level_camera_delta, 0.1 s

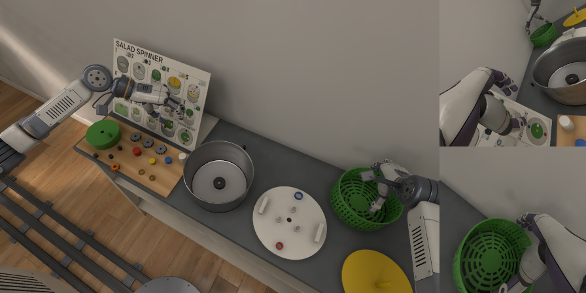R 429 643 276, 0 100 0, 41 0 91, 96, tips 15 -24 115, 21 119 117, 4 119 118, -13 119 114, -28 116 93. L -165 556 483, 34 94 0, -94 34 -2, 50, tips 15 -14 125, 24 -80 125, 6 -79 125, -10 -40 66, -21 -39 59. Base. Camera 753, -2 83 55, 100 2 0

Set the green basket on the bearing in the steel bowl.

R500520499t500500500i500499500m500500500r500500500l500500500 L500500500500500500499t500500500i500499500m500499500r500500500l500500500 B500500500
